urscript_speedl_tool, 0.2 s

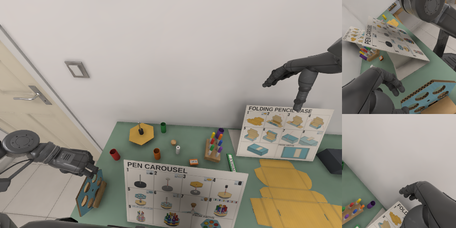R 335 229 306, 0 100 0, -17 0 98, 96, tips 15 -12 123, 21 106 124, 4 106 125, -13 107 122, -28 104 102. L -333 513 168, 0 100 0, -100 0 4, 28, tips 15 -25 125, 24 -68 126, 6 -68 125, -10 -40 66, -21 -39 60. Base. Head 5 46. Camera 689, 0 72 69, 100 0 0

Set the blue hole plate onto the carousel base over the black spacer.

speedl(in_tool([0.000, 0.000, 0.000, 0.00, 0.00, 0.00]), a=5) # right
rq_move(0) # right
set_thumb([0.000, 0.000, 0.000]) # right
set_index([0.000, 0.000, 0.000]) # right
set_middle([0.000, 0.000, 0.000]) # right
set_ring([0.000, 0.000, 0.000]) # right
set_little([0.000, 0.000, 0.000]) # right
speedl(in_tool([-0.003, -0.001, 0.062, 0.00, 0.00, 0.00]), a=5) # left
rq_move(195) # left
set_thumb([0.000, -0.006, -0.002]) # left
set_index([-0.002, 0.001, -0.005]) # left
set_middle([0.000, 0.000, 0.000]) # left
set_ring([0.000, 0.000, 0.000]) # left
set_little([0.000, 0.000, 0.000]) # left
set_base([0.000, 0.000, 0.00])
set_head([0.00, 0.00])
